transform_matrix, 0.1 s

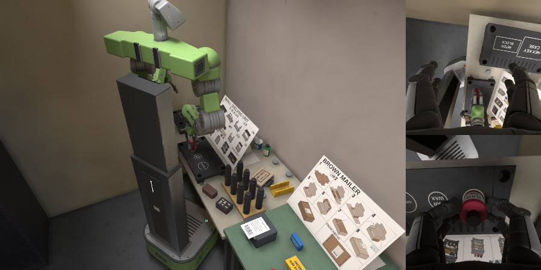R 279 77 817, 0 -1 -100, 52 86 0, 53, tips 19 -34 146, 18 34 147, -18 34 146, -18 -34 146. L 385 372 1049, 0 0 -100, 91 -43 0, 126, tips 18 74 147, 18 -74 147, -18 -74 147, -18 74 147. Base. Camera -826 -866 2022, 62 48 -62, 59 -81 -3
right matrix: -0.856 0.517 0.004 0.279 0.517 0.856 -0.007 0.077 -0.007 -0.004 -1.000 0.817; gripper: 0.053; thumb: 0.019 -0.034 0.146; index: 0.018 0.034 0.147; middle: -0.018 0.034 0.146; ring: -0.018 -0.034 0.146
left matrix: 0.425 0.905 0.000 0.385 0.905 -0.425 -0.003 0.372 -0.003 0.001 -1.000 1.049; gripper: 0.126; thumb: 0.018 0.074 0.147; index: 0.018 -0.074 0.147; middle: -0.018 -0.074 0.147; ring: -0.018 0.074 0.147
base: 0.000 0.000 0.000

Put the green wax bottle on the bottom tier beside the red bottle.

right matrix: -0.856 0.517 0.004 0.279 0.517 0.856 -0.007 0.077 -0.007 -0.004 -1.000 0.822; index: 0.018 0.035 0.147; middle: -0.018 0.035 0.146; ring: -0.018 -0.035 0.146
left matrix: 0.425 0.905 0.000 0.385 0.905 -0.425 -0.002 0.372 -0.002 0.001 -1.000 1.049
